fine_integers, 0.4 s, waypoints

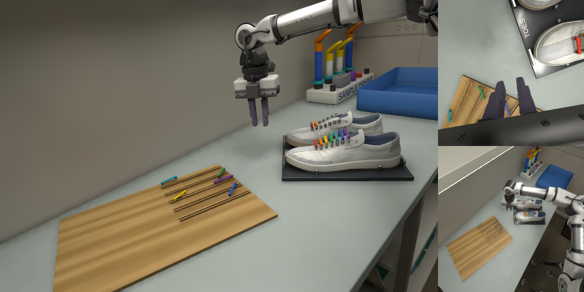R 741 -256 948, -2 -1 -100, -91 -42 2, 19. Base. Camera 261 297 1212, 71 -58 -40, -67 -72 -14
74118,-25589,94755,26393,-16806,-153,1933,0,0,0

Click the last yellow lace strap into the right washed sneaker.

78150,-10887,94213,24825,-19337,-8,1933,-10,-5,-1
